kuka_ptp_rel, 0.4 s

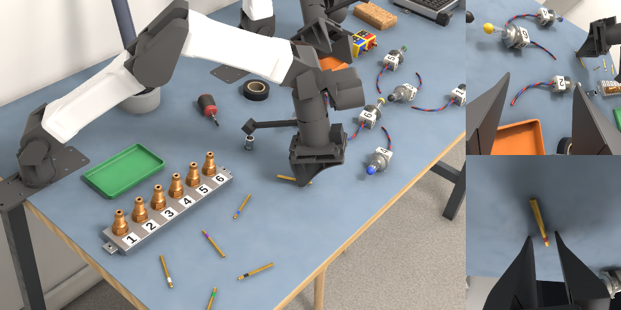R joints 46 50 57 56 97 17, 420 57 14, 29 12 -95, -47 88 -3, 27. L joints -64 -7 148 63 28 99, 279 358 106, 71 -56 -42, -31 -79 53, 75. Camera 871 -718 819, -48 59 -65, 74 67 7

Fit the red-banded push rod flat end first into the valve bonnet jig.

R: PTP_REL {A1 0.92, A2 -0.01, A3 0.16, A4 -0.95, A5 -0.34, A6 -0.08}
R: GRIP(0.0)
